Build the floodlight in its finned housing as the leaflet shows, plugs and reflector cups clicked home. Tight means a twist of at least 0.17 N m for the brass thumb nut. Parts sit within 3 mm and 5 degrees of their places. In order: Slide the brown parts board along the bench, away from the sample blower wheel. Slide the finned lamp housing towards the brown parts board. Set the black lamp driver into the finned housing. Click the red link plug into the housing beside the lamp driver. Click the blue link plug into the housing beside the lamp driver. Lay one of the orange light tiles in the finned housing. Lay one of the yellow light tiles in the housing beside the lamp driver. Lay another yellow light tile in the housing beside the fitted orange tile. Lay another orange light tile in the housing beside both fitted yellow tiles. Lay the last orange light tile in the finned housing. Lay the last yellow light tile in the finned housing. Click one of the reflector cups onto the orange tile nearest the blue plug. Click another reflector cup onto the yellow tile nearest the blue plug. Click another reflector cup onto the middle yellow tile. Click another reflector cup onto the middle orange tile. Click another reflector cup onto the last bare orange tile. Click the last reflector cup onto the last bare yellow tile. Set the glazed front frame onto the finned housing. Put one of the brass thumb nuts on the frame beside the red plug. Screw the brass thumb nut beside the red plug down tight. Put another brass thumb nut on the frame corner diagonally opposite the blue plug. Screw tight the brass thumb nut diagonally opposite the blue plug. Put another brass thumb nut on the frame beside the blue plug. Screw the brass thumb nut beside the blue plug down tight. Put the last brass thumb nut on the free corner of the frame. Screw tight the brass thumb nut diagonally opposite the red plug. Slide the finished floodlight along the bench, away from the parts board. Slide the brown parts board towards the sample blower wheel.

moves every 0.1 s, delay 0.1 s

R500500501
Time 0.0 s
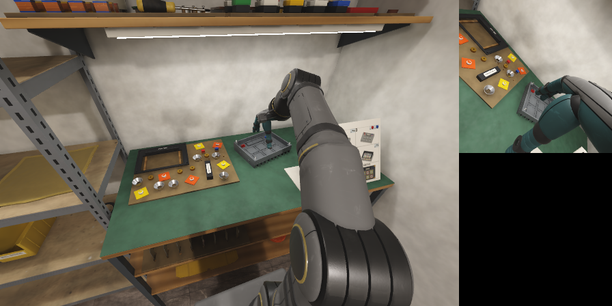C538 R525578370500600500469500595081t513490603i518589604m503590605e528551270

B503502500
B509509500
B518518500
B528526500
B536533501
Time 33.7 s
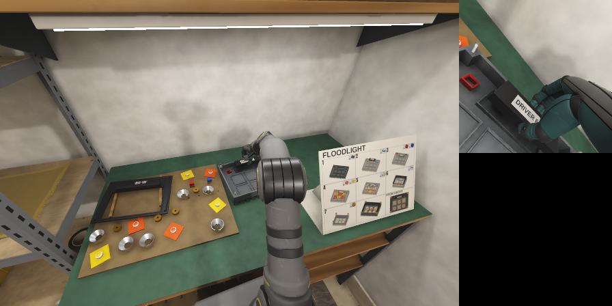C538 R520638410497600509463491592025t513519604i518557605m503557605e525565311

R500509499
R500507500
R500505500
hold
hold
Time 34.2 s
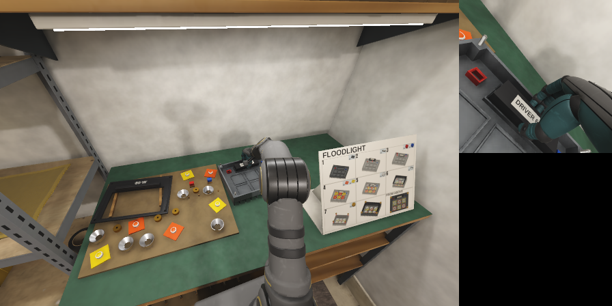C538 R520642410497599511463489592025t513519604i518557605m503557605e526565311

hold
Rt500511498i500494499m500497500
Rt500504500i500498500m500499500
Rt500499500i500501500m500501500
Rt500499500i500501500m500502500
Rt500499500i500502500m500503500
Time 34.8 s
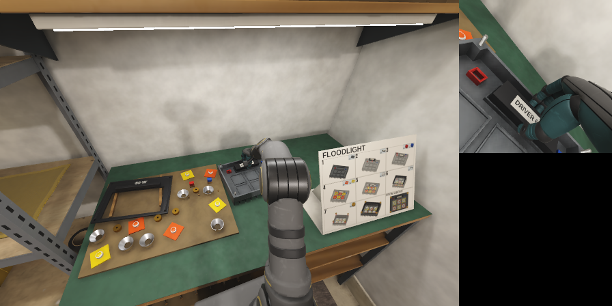C538 R519642410497599511463489592027t513518605i518558605m503557605e526565311

Rt500498500i500503500m500504500
Rt500496499i500504499m500506500
Ri500503500m500507501
R500501501t500498500m500507501
Rm500508501
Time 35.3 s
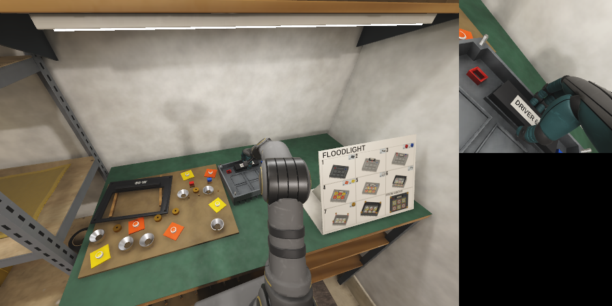C538 R519642409497599511463489592034t513514604i518562605m503558604e526565311

R500499501m500508501
R500490501t500501500m500509502
R497480500
R484470496499501500500
R469466489m500501500
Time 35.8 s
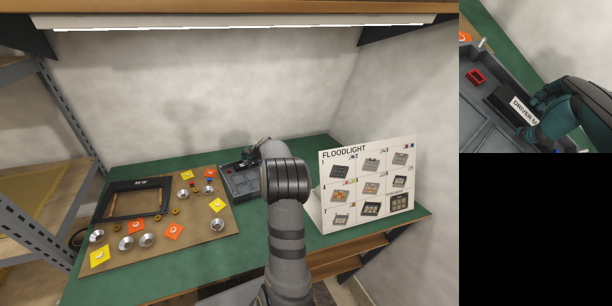C538 R519640409497599511463489592038t513514605i518563605m503566605e525564310

R450473481498502500500i500501500m500497500
R437483475497503499500
R429491472496504499500
R425496471496505499500i500501500
R424497470496505499500
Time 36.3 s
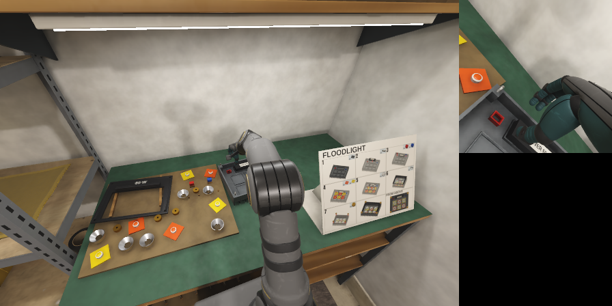C538 R501630402498600508465492594037t513514604i518563605m503565606e517560301

R423498470496505499500
R423499470496505499500e462504480
R425501470497505500500e461508482
R432510473497504500500
R443521477498503500500
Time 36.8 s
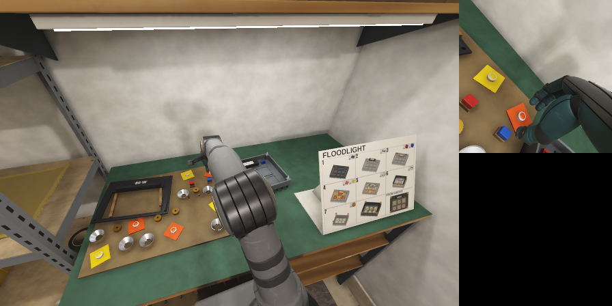C538 R471630391500600502472498596038t513514604i518564605m503565606e504560294

R462528485498502500500
R479530492
R492523496499501500500
hold
hold
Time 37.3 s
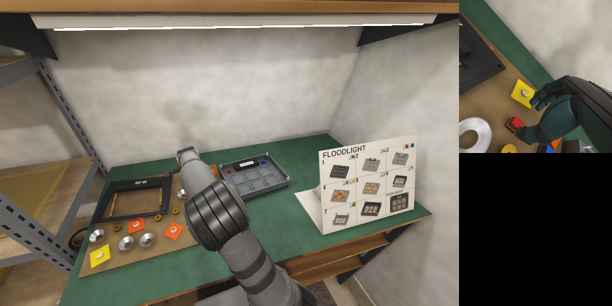C538 R456639384500600500475500597038t513514604i518564605m503565606e494564292

hold
hold
hold
R502507501500498500500t500505500i500495500m500494500
R503514501500497501500
R503519501500497501500t500505500i500495500m500494500
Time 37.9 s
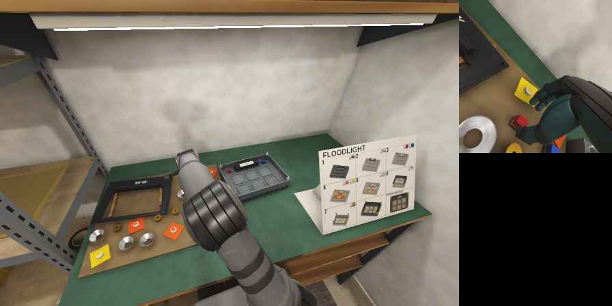C538 R456641384501600500475500597036t513515604i518563605m503563606e494565292

R502519501t500504500i500495500m500494500
R502513500500499500500t500504500i500495500m500494500
R501507500t500504500i500495500m500494500
Rt500504500i500495500m500494500
Rt500505500i500495500m500494500
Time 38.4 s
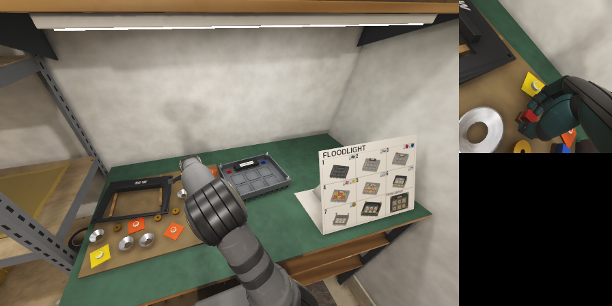C538 R457647384500600500472500596020t513522605i518555605m503553606e494566295

Rt500505500i500495500m500494500
Rt500505500i500494500m500494499
Rt499500500i500494500m500499499
R500498500t500504499i500498499m500497498
R501488500t500509497i499496498m501496498
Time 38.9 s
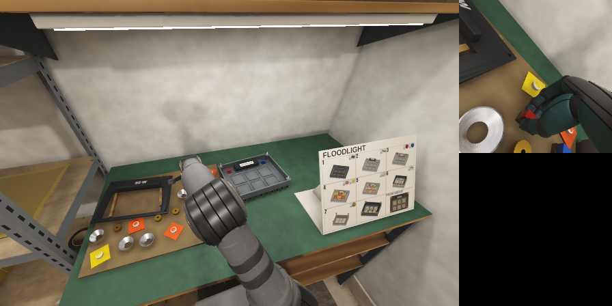C538 R457647384500600500472500596011t513525605i518549606m503548606e494566295

R503475501t501514496i499495497m501494498
R513460506500499500500t501512496i499494497
R527452511500498500500
R547456519500497500500
R563465526500496500500
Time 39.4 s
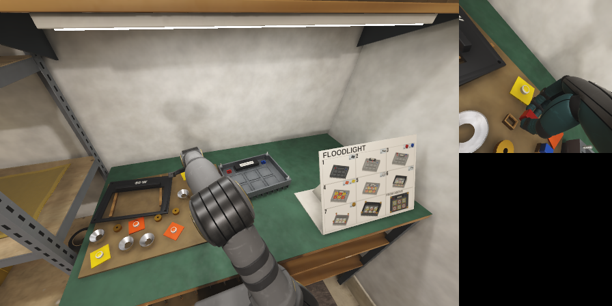C538 R460637386500600500471500596009t513526604i517549605m504548606e498563293

R574474531500496500500
R578481532500496500500
R575493530500496500500
R567505527
R547518519500497500500
